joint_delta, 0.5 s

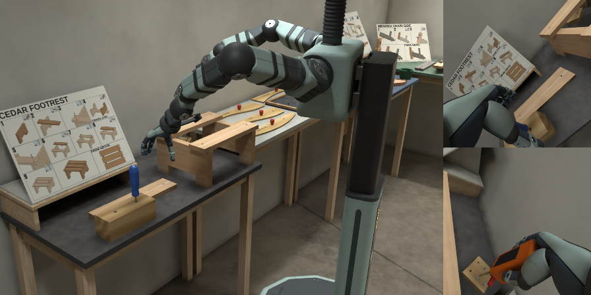R joints 105 23 42 63 22 -9 -48, 689 -200 212, 2 4 -100, 97 24 3, 36, tips 9 15 104, 18 62 105, 4 64 105, -9 66 102. L joints 139 61 15 113 23 10 -60, 495 343 216, 0 0 -100, -99 17 0, 81, tips 12 11 103, 17 -90 104, 3 -90 105, -11 -90 102. Torso joints 805. Base. Camera -245 1576 832, 36 -85 -38, -92 -40 2

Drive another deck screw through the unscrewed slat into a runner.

R496503497497494499496485t504539485i499477493m500487495r500495499 L501501500500500500500500t500501500i500500500m500501500r500500500 B500500500
